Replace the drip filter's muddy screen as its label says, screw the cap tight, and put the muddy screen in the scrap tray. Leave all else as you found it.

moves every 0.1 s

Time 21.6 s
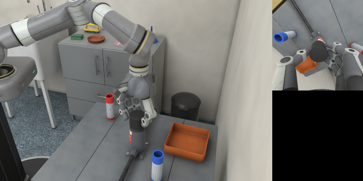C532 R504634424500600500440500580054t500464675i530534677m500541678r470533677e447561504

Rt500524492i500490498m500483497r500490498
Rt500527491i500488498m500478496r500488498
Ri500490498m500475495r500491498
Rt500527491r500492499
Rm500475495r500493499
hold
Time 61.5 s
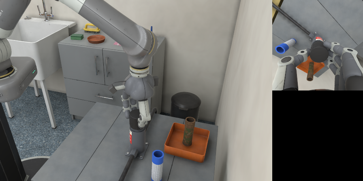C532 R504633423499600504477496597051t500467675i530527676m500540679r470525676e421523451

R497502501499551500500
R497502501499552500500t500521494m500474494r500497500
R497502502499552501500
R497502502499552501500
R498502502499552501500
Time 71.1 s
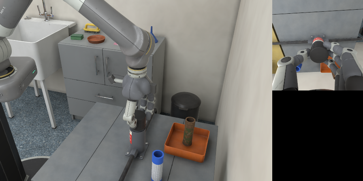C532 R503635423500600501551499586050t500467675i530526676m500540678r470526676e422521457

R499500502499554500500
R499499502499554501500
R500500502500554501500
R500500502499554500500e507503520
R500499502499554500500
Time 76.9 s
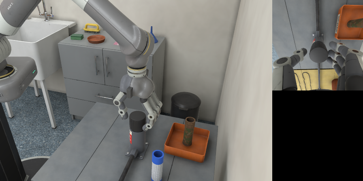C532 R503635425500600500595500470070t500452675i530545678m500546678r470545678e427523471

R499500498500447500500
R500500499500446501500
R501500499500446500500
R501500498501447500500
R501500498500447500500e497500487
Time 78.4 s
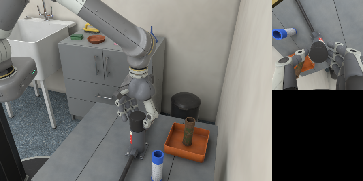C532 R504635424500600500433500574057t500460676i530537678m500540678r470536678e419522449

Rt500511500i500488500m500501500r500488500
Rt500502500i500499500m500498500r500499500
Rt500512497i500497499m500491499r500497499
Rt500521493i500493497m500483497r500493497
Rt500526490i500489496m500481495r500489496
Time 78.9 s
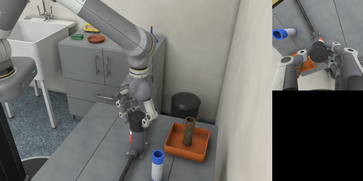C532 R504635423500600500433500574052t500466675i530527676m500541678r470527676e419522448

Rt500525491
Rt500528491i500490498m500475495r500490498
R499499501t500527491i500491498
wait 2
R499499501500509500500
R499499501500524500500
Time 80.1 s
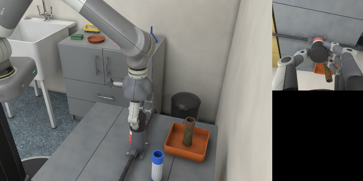C532 R503636423500600501532500595051t500466675i530525676m500541678r470525676e422522456

R498500502500555500500
R499499502499554500500
R499499502499553500500
R500500502500554500500
R500500502500554500500
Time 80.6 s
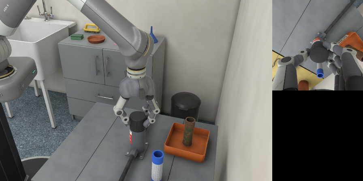C532 R503636424501600501598499520051t500466675i530525676m500541678r470525676e424522464

R500499502500554501500
R501499502500554501500e508505520
R501499501500553500500
R501499501499553500500
R501499501500554501500
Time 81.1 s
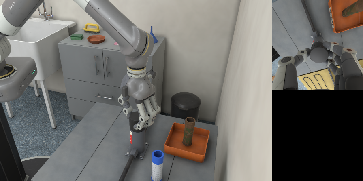C532 R503636425500600500567500426051t500466675i530525676m500541678r470525677e428524474

R502499500500554501500
R502499500500554500500
R501499500500554500500t500528490i500493498m500475494
R501499499500554500500
R501499499500553500500e511515519
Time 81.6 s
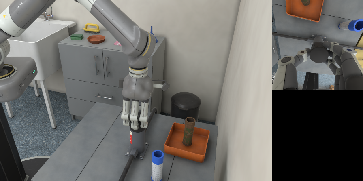C532 R504636425500600500470500405051t500466675i530525676m500541678r470525677e433530483

R501499499500553500500
R501499498500554500500
R500499498500554500500
R500499498500554500500
R499499498500554500500
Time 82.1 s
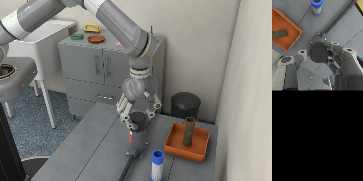C532 R505636425500600500402500478051t500466675i530525676m500541678r470525677e439540493

R499499498500554500500
R498499498500553500500
R498499499500553500500
R498499499500546500500
R498499500499535500500e506518511
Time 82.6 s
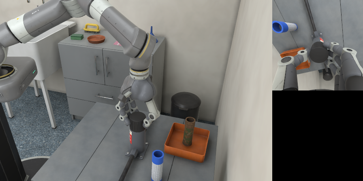C532 R504637424500600500425499566051t500466675i530525676m500541678r470526677e444551499

R498499500499524500500
R499499501500516499500i500496499r500489497
R500499501501510499500
Ri500499500r500486496
hold
hold
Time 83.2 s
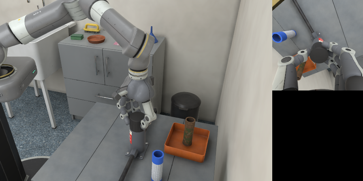C532 R504637423500600500437500578051t500467675i530521676m500541678r470529677e445554501

Rt500519494m500482496r500490497
Rt500506499i500500499m500495500r500497500
Rt500499500i500501500m500501500r500501500
Rt500498500i500503500m500502500r500502500
Rt500497500i500504500m500503500r500503500
R501500503t500496500i500507501m500504500r500504500
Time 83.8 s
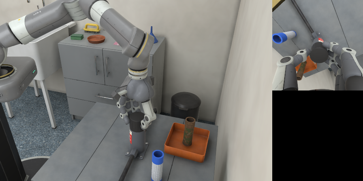C532 R504636423501600500439500580057t500463675i530524676m500544679r470532678e445555501

Rt500487500i500520501m500510499r500515500
Rt500487500i500525501m500507499r500513500
Rt500491500i500519500m500502499
Rt500497500i500507500m500496500
R499499500t500495500i500504500m500500501r500506500
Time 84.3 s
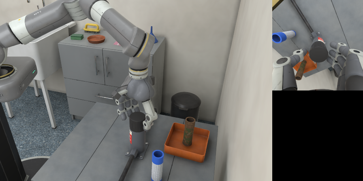C532 R504636424500600500440500580073t500452675i530547677m500549678r470545678e445555502

R500494500t500490500i500508500m500506500r500510500
R500486500i500508501
R498477500499498499500r500506500
R497472501498496497500
R493473502497493493500
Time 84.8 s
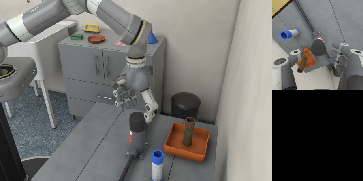C532 R503626424504600498436504577089t500443675i530555678m500555678r470555678e442549503

R489478504496490490500
R484483505494488489500
R482486507493487489500
R482487507493487489500
R481488507492488489500
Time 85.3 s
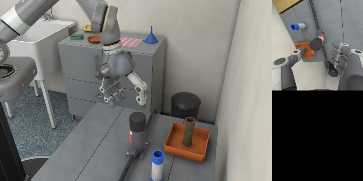C532 R495617427527596490424528558089t500443675i530555678m500555678r470555678e427535516

R481489507492488489500e468481522
R481489507491488490500
R481489507490488490500
R482489507490489490500
R484491506491491492500
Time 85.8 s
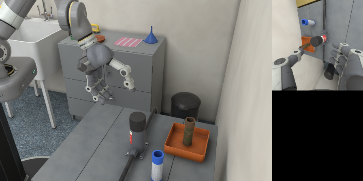C532 R485611431549585482421552533089t500443675i530555678m500555678r470555678e408524526

R488493504493493494500
R493496502496496496500
hold
R500500500
R500500500
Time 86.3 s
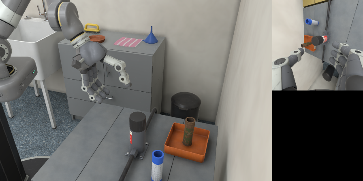C532 R483609432554582480422557526089t500443675i530555678m500555678r470555678e401521528

R499499500500500500500
hold
hold
hold
hold
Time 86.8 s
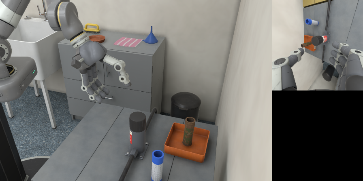C532 R482609432554582480422557526089t500443675i530555678m500555678r470555678e401521528

hold
hold
hold
hold
hold
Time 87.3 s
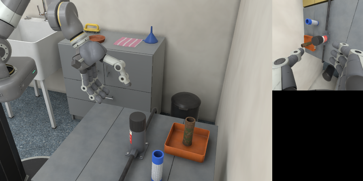C532 R482609432554582480422557526089t500443675i530555678m500555678r470555678e401521528

done
